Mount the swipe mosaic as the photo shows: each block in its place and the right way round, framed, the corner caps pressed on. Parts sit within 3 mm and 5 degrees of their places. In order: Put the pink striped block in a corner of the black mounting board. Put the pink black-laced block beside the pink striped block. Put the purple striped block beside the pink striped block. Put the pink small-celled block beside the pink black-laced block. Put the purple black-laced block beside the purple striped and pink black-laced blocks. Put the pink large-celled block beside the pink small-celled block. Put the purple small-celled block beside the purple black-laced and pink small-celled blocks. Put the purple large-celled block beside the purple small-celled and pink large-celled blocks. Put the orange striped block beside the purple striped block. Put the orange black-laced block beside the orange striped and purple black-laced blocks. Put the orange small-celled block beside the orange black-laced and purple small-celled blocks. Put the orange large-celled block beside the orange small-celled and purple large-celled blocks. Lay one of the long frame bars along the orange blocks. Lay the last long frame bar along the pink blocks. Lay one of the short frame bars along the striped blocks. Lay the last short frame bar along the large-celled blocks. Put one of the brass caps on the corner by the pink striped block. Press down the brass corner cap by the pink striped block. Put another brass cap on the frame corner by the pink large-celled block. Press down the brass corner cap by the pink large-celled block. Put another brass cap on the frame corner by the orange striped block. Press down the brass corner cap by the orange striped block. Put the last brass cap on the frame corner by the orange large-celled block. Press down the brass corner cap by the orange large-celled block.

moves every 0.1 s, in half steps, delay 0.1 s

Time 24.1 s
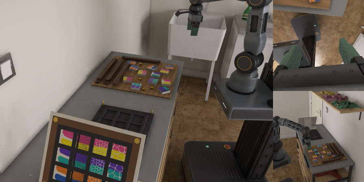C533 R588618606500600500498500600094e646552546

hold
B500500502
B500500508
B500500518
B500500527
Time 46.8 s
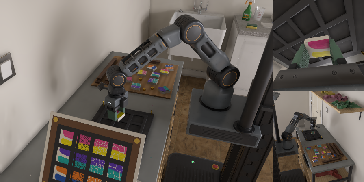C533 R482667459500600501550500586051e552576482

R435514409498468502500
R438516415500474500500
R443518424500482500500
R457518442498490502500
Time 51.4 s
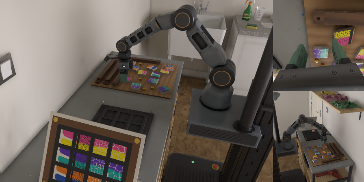C533 R489667548499600500503500600062e556573521

R516516567502498500500
R510514546
R505508523
hold
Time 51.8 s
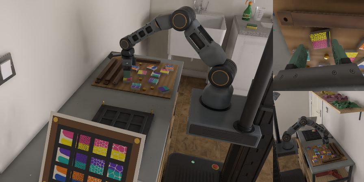C533 R493670563499600500502500600062e556576528

hold
hold
hold
R502520500
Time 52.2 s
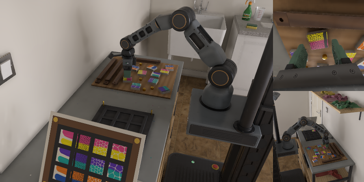C533 R493670564499600501502499600062e556577528

R502540500
R500540500
R500526500500500500460
R500514498500500500460
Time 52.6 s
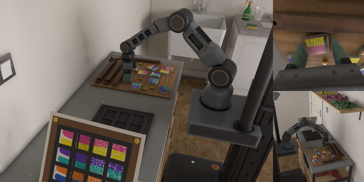C533 R493677564499600500502500600062e554579529

R500506500500500500460
R500502500
R500500500500500500460
R500500500500500500490
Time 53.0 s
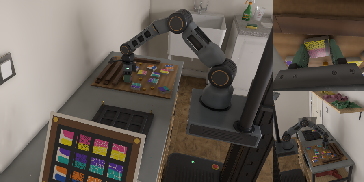C533 R493679564499600501502499600052e553580530

R500500500500500500490
R500500500500500500490
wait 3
R500480500
R499460496500498500500
R493454473500492500500
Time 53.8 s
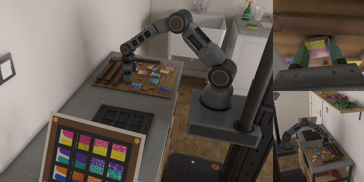C533 R493677564499600501502499600051e554579530

R489462446500482500500
R483472425500464500500
R481480417498448500500
R481488417498438500500
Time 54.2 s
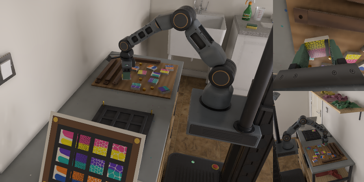C533 R491669554499600501487499599051e556574523

R480490421500436500500
R482492421500436500500
R482494423500438500500
R482494421500436500500
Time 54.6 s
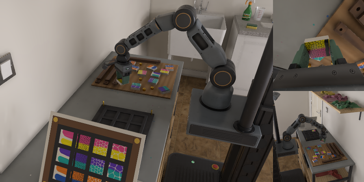C533 R487667536499600500443499582051e556572515

R482496421498436500500
R482498421498438500500
R480498421500436500500
R482498419500436500500
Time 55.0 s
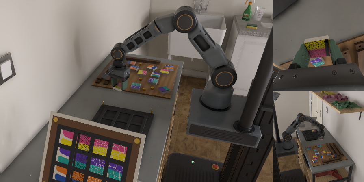C533 R483666519499600500411500546051e554572508

R482500421500438500500
R482500421500436500500
R482500423498436500500
R482502421498436500500
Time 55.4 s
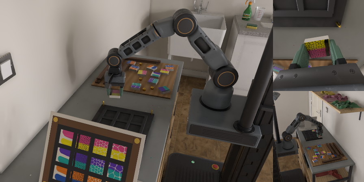C533 R479666501500600501400500500051e552573500

R482504421500438500500
R482504421500438502500
R480504421498438500500
R482506423498438500500
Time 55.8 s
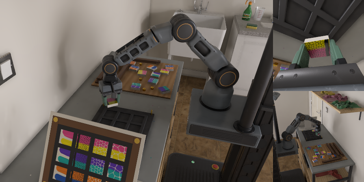C533 R475666483499600500412500453051e549576493

R482508421500436500500
R482508421500436500500
R480510421500438500500
R482514419500444502500
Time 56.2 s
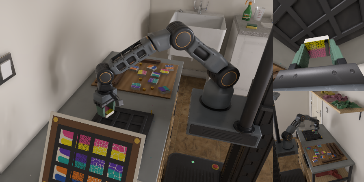C533 R471668466500600500444500417051e546583485

R482516419498454502500
R484518435498472500500
R488516456500488500500
R495510475
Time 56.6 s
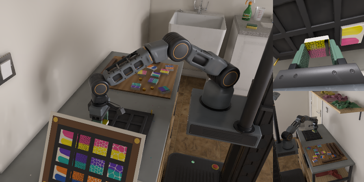C533 R467671450500600500474500403051e542591477

hold
hold
hold
R500512502
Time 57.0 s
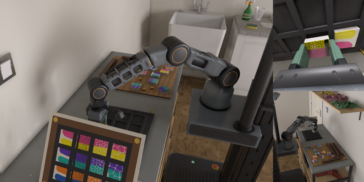C533 R467672447500600500475500403051e541594475

R500526502
R500528502
R500520500500500500510
R500510500500500500507
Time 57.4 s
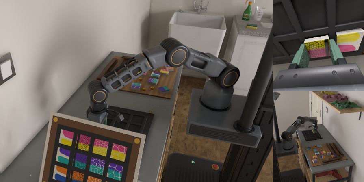C533 R467677447500600500475500403051e540596475

hold
hold
hold
hold
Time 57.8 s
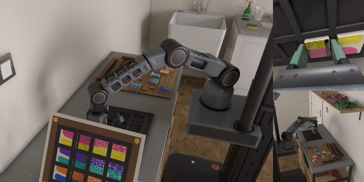C533 R467678447500600500475500403058e540596475

R500484500
R501468504500500500504
R513460524500504500500
R526464548500512500500
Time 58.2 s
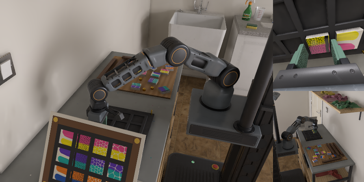C533 R467674447499600500475500403058e541594475

R535470569500530500500
R542476580500546500500
R542482584500556500500
R542486580500560500500
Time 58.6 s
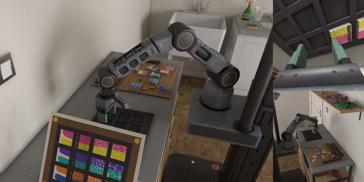C533 R475668463499600500451499413062e547581482

R542490580500562500500
R542490580500562500500
R540492580500562498500
R540494580500562498500
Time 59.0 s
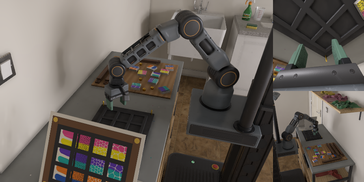C533 R484665480499600500417499444062e554572491

R542496580500562500500
R542496578500562500500
R540496578500562498500
R540496578502560498500
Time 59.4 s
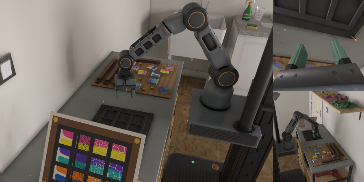C533 R493664498499600499401499489062e561566499

R540498580502560500500
R542498580500562500500
R542500580500562500500
R542500580500562498500
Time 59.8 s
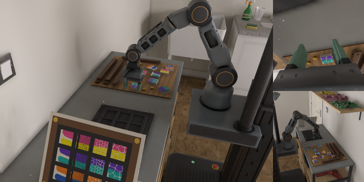C533 R502664516499600500406499535062e567562505

R540500578500562498500
R540502578500560500500
R542502580502562500500
R542502580502562498500
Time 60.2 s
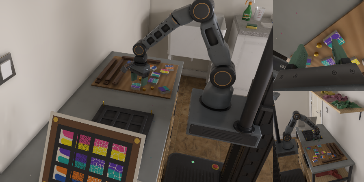C533 R511664533499600500433499574062e572560511

R540504578500560498500
R540506580500562500500
R542506580500562500500
R542506580500562498500
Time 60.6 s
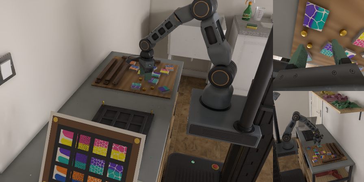C533 R520665550499600500473500596062e575560517

R542508582502562498500
R542512582502560500500
R542514580500548500500
R539516576500534500500
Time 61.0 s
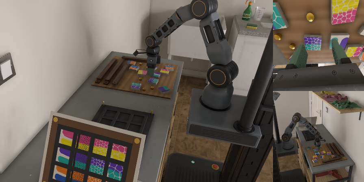C533 R529667568499600500518500598062e577562525

R530516560502520500500
R521514541
R511508522
R503502506500500498500
